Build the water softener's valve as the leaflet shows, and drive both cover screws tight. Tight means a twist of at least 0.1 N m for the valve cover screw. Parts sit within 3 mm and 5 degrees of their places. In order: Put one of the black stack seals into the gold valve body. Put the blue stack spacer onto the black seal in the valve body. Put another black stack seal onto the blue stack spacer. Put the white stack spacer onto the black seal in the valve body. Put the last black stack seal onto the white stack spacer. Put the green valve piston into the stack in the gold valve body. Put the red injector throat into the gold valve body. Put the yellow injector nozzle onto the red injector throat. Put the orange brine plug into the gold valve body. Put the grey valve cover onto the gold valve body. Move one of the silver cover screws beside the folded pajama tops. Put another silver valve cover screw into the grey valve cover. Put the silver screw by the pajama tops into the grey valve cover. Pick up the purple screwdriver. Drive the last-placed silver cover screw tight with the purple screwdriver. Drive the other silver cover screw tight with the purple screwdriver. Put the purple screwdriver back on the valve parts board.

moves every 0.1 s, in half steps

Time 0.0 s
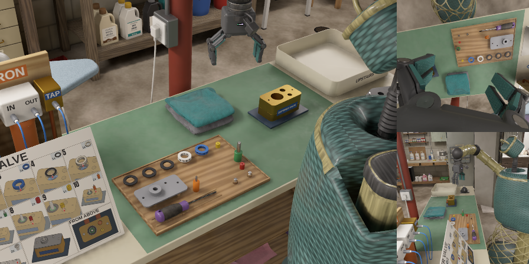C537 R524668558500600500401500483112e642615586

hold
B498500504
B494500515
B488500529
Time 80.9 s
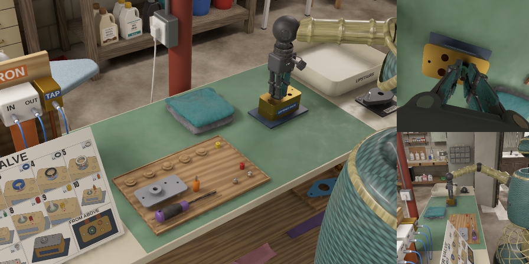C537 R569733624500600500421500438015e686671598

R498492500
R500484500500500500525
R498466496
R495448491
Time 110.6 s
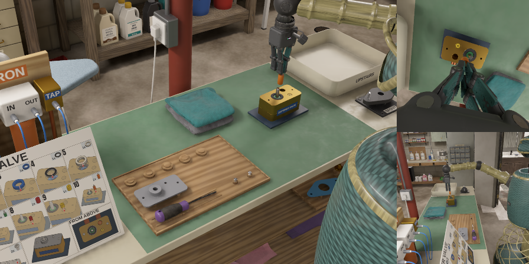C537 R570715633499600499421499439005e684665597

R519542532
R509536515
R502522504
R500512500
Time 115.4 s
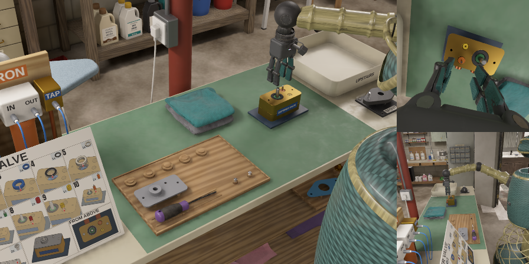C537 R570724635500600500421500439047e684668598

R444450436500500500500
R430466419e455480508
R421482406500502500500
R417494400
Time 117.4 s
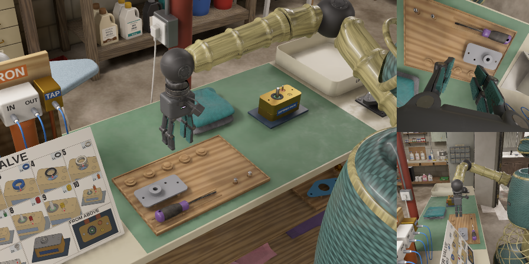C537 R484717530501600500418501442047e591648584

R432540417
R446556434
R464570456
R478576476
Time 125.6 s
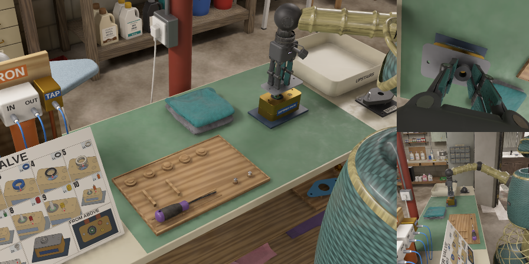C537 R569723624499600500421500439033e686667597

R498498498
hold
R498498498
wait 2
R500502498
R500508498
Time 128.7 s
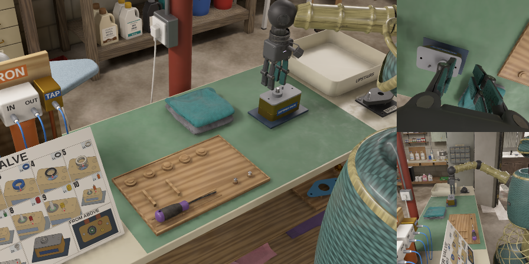C537 R561713606500600501421500439040e681662597

R443494386
R441498382
R441500380498500502500
R441500382
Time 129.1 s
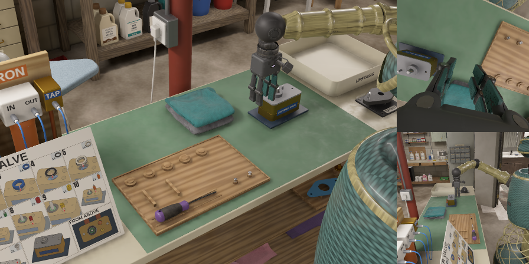C537 R549713581500600501421500439040e670657598

R441500382e423480507
R441500382
R441502382
R441504382
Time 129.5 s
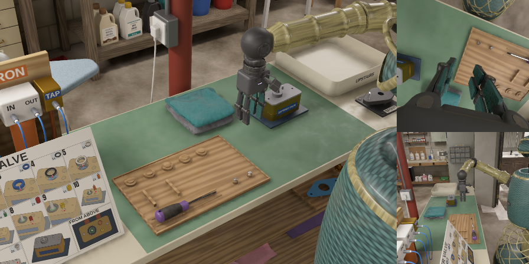C537 R537713556500600501421501439040e652651599

R445516388
R451532401
R461556422
R473578445e437530504
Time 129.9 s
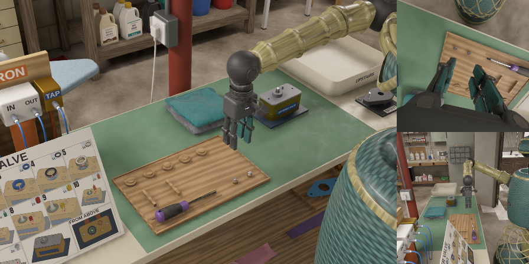C537 R528722537501600501421501439040e632648597

R483590468e455546510
R493592485
R499578494
R500558498
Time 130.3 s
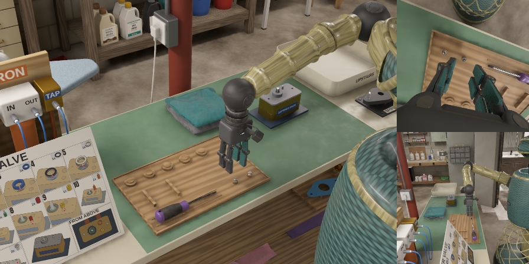C537 R527740534501600500421501439040e625656598

R498538498
R498520500
R500508500
hold
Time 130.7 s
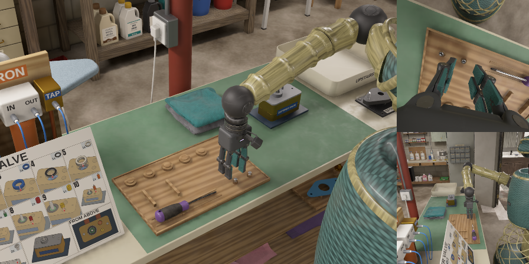C537 R527744534500600500421500439040e624659599

hold
hold
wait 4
R500508500500498500483
R500516502
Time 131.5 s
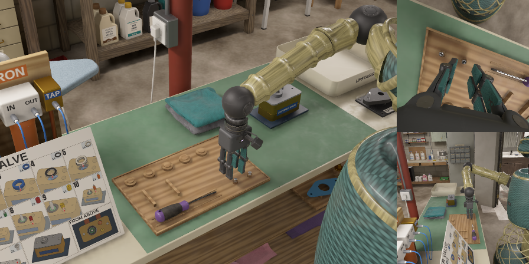C537 R527745534500600500421500438025e624659599

R500524502500500500500
R500524502
R500520500
R500514500
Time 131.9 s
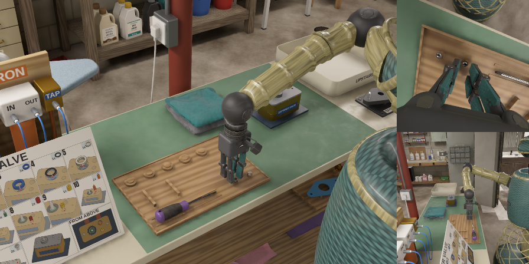C537 R527750535500600500421500438023e623662600

hold
R500502500
R500500500500500500486
hold
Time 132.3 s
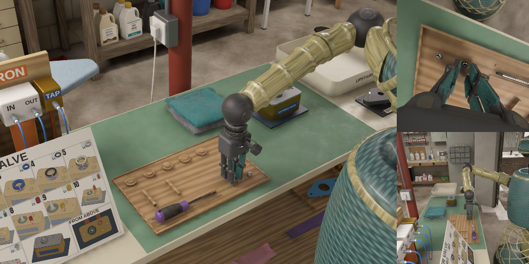C537 R527750535500600500421500438020e623662600

hold
hold
R500498500
R500490500500500500497
R500478498500500500506
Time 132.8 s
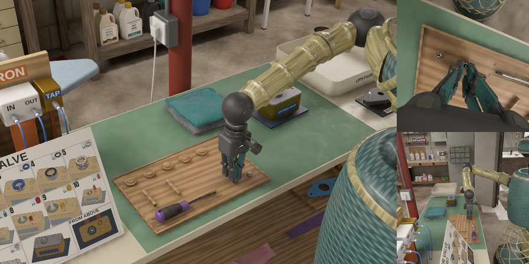C537 R527749535500600500421500438010e623662600

R500466498
R500458500e508484497
R500464500
R500476500
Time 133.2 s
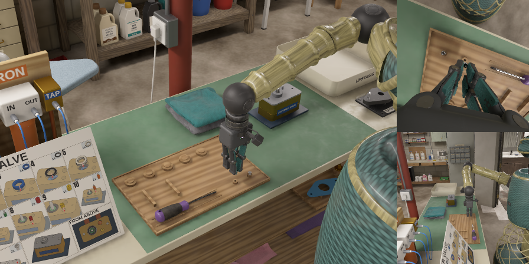C537 R527741535500600500421500438010e625658599

R498488500
R498494500
hold
hold
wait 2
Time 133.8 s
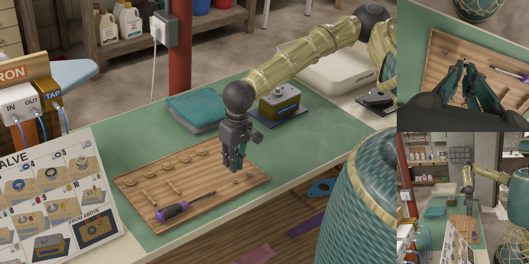C537 R527740535500600500421500438010e625658599

R500494500
R500486500
R502470502
R503452508
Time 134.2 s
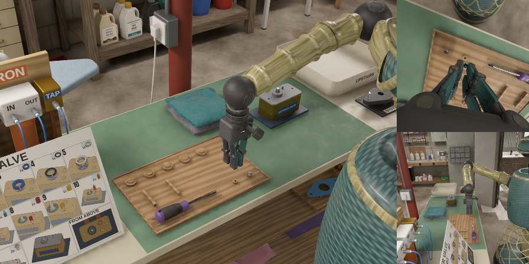C537 R527737535500600500421500438010e626656599

R510436525
R516428542
R526436565e566490502
R532450585e578502506
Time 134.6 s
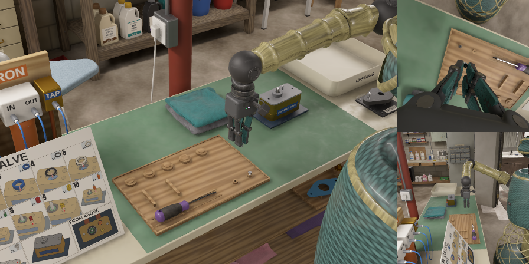C537 R531722546500600500421500438010e637651598

R538470604e584510506
R543484615e584518506
R544494621e582524504
R546500621e574526501
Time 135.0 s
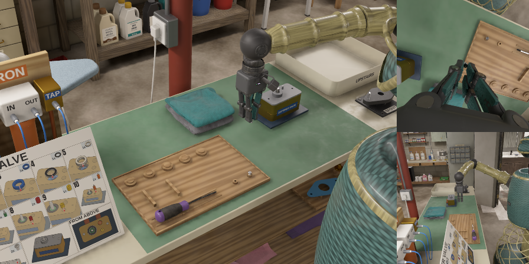C537 R540718571499600499421499438010e655655600

R546502621e568522499
R545502619e560522498
R545502619e553522497
R545504619502502498500e549520497
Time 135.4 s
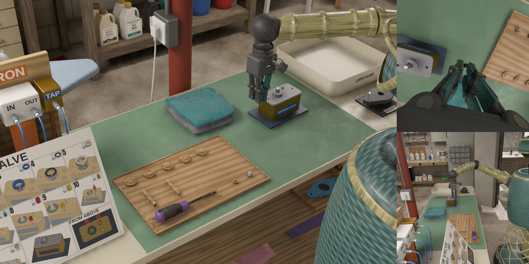C537 R548719593499600499421499438010e669660600

R543510613e536520498
R538516604502500498500
R530528583
R522536560
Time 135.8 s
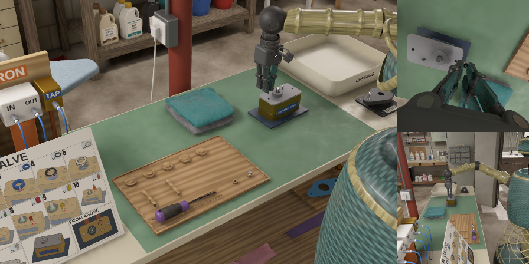C537 R557723617500600499421499438010e675664599

R512540537
R504534518
R501522506
R500512500
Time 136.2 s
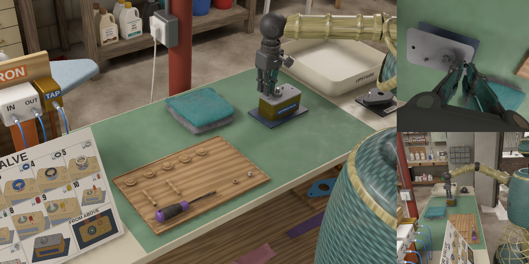C537 R558729621500600500421500438010e676667600

hold
R498502500
hold
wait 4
R500502498
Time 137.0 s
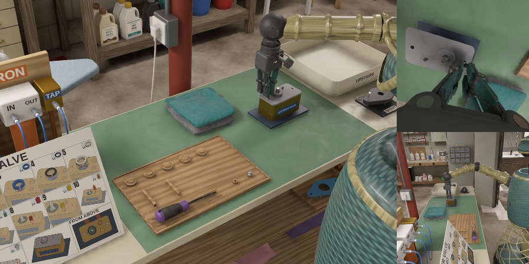C537 R558730621500600500421500439010e676667600

R500504498
R500508498
R500510498
R500508498
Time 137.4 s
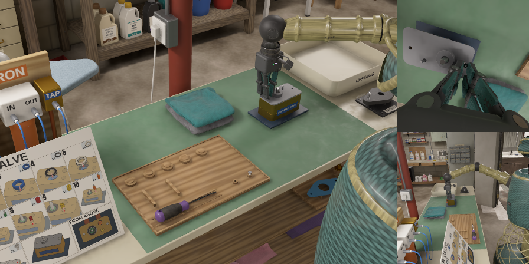C537 R558732621500600500421500439010e676668600

R500506500
hold
hold
hold
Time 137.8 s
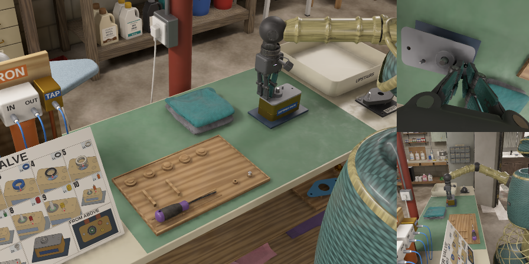C537 R558732621500600500421500439010e676668600

R498500498500500500510
R498500498500500500506
hold
R500500500
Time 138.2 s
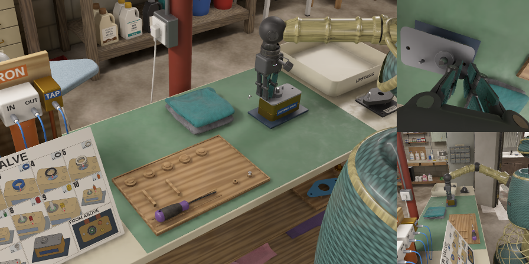C537 R558733621500600500421500439016e676668600

R500492500
R500484498
R498482498
R498484498
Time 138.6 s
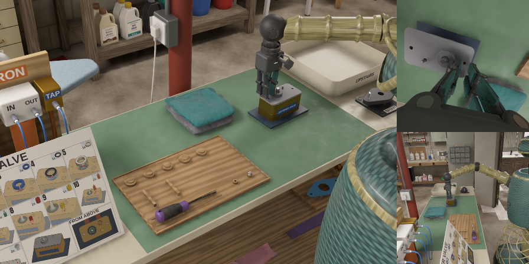C537 R558731621500600500421500439016e676667600

R497478494500500500524
R496468482
R490462461
R482462434e492486499
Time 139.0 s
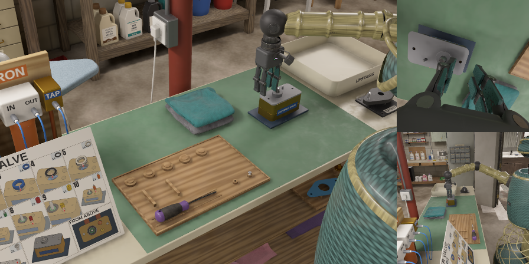C537 R557724617500600500421500439040e676665599

R475468409e486486501
R468478390
R466488378
R462494370
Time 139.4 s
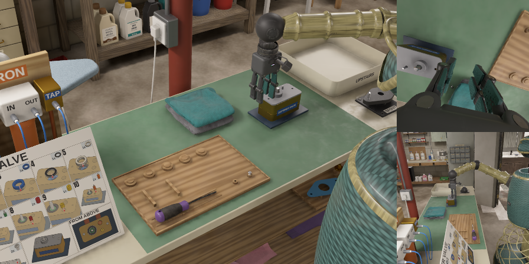C537 R552720595500600500421500439040e671661599

R462498370
R463500368e445482505
R464506370
R464518374498498502500
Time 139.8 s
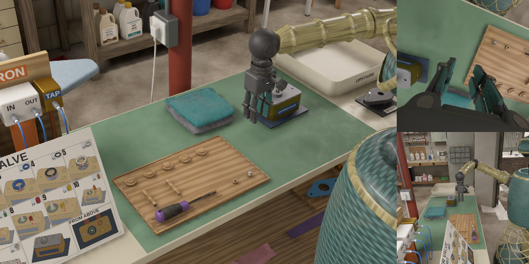C537 R545720567501600501421501439040e660656600

R467534384
R472552401
R479568424
R487578446
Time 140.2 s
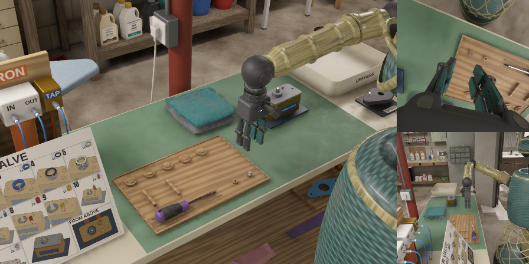C537 R539730546500600500421501438040e645655600

R493572469e467534509
R495558485e481534508
R499540494
R498522498
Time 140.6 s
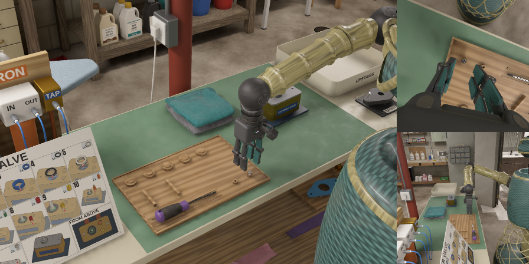C537 R538743542500600500421500438040e639661601

R500508500
hold
R500500500
hold
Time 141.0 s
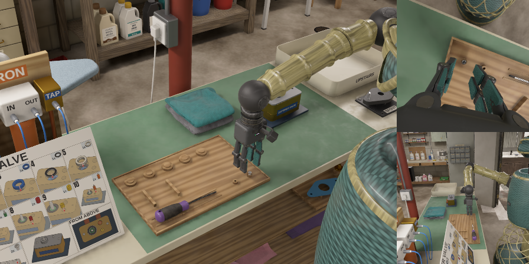C537 R538744542500600500421500438040e639662602

hold
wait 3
R500506500500500500483
R500514502
R500522502
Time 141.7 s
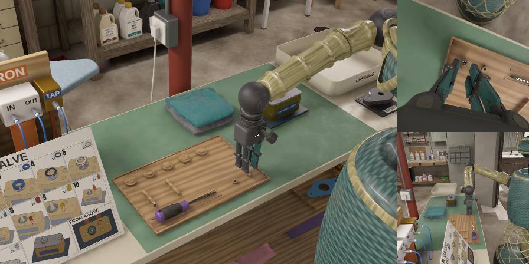C537 R538746542500600500421500438023e639662602

R500524502
R500520500
R500512500
R500506500
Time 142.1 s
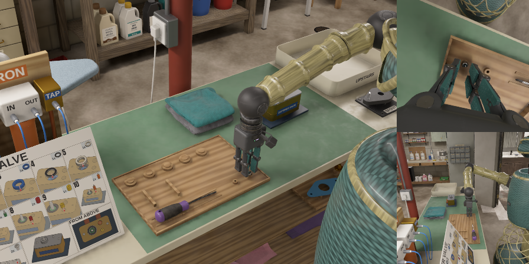C537 R538750543500600500421500438023e638664602

hold
hold
R500498500500500500485
hold
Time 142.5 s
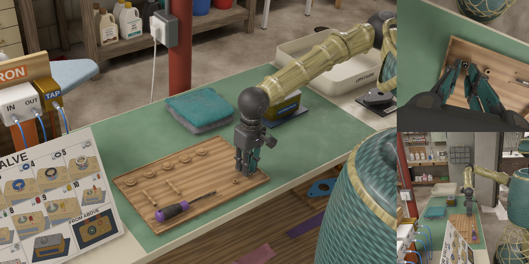C537 R538750543500600500421500438011e639664602

hold
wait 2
R498490500
R498478500
R500466500
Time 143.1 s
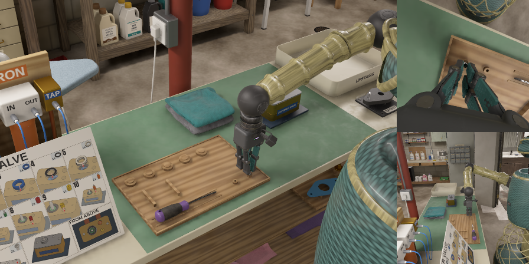C537 R538748543500600500422500438010e639663602

R500460498
R500464498
R500474500e504492498
R500486500e502500500
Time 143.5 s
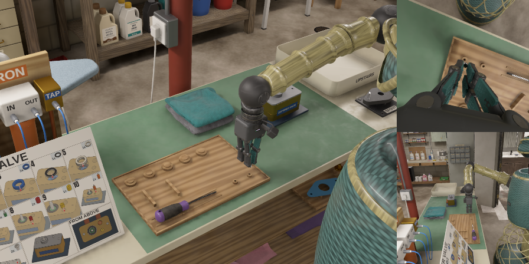C537 R538741543500600500422500438010e640660601

hold
hold
hold
R500494500
R500486500
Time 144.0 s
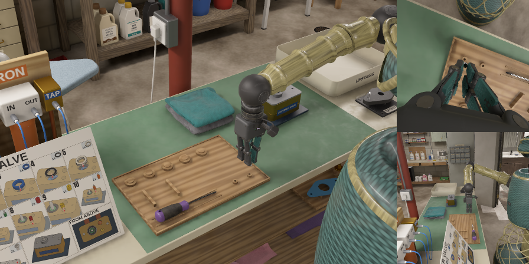C537 R538740543500600500422500438010e641660601

R500468502
R503452508
R512436523
R520430540
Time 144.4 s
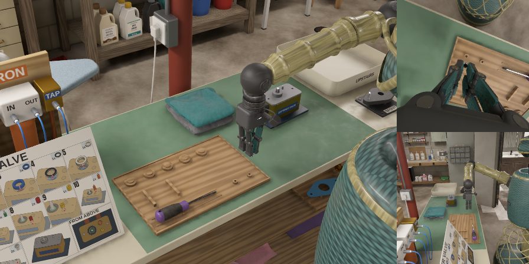C537 R539730545500600500422500438010e645655600

R530436563e569494497
R538450584
R546470603
R552486610502502498500
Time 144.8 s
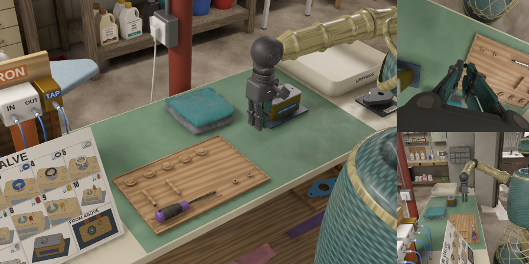C537 R547719562499600499422499438010e661655599

R553494614
R553498616
R555502618e569532493
R553502616
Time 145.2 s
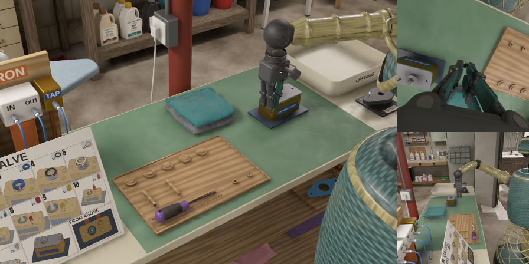C537 R558718587500600499421499439010e678661598

R553502616
R553500616
R553500616502500498500
R553502616
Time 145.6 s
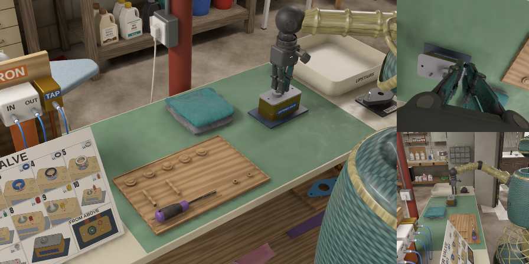C537 R568719609499600499421499438010e688665596

R550508609e527522495
R545514599
R536528582
R526536559
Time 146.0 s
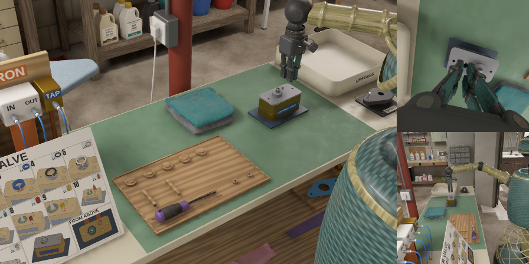C537 R579722634499600499421499439010e693669595

R515538536
R508534519
R501524508
R500512500
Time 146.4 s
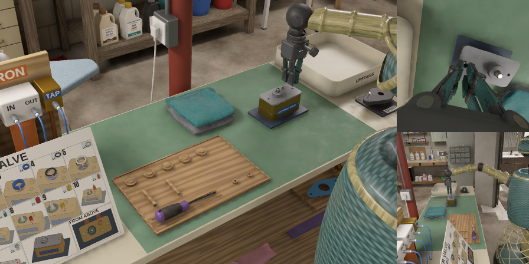C537 R581729639500600500421500438010e693672595

hold
hold
R498498500
hold
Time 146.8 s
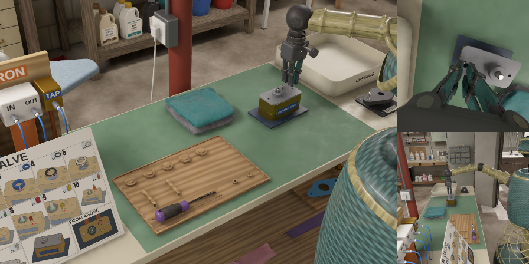C537 R581730639500600500421500438010e693672595

hold
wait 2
R498502498
R498506500
R498508500
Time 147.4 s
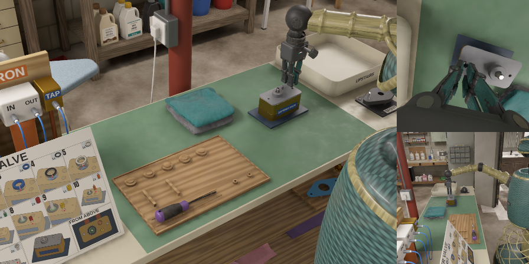C537 R581730639500600500421500438010e693672595

R498510500
R500510498
R500508498
hold
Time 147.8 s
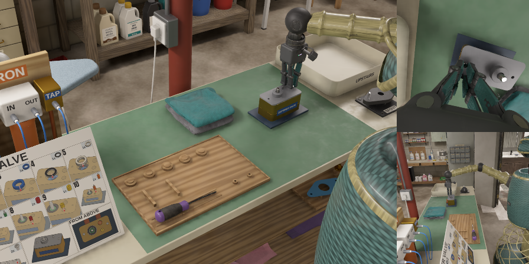C537 R581732639500600500421500438010e693672595

hold
R500498500
R500494500
hold
hold
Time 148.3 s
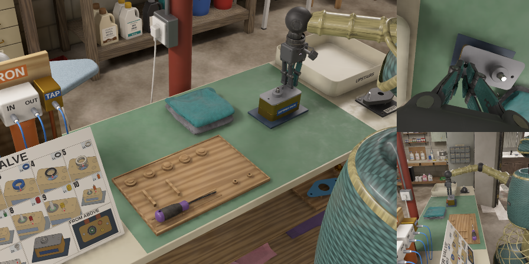C537 R581732639500600500421500438010e693672595

R498500498
R498504500
hold
R500502498
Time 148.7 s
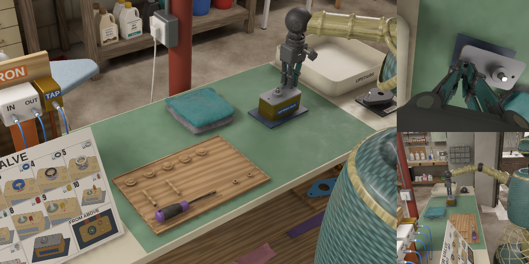C537 R581732639500600500421500438010e693672595

R500502498
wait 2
R500498500
R500494500
R498494500
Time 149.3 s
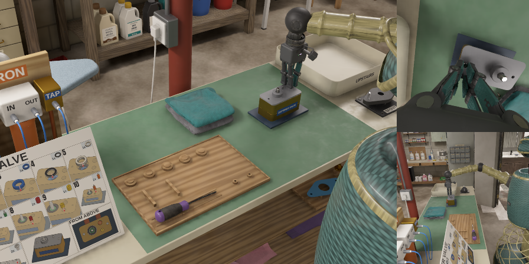C537 R581732639500600500421500438010e693672595

R498496500
R498500500
R500504500
R500504500
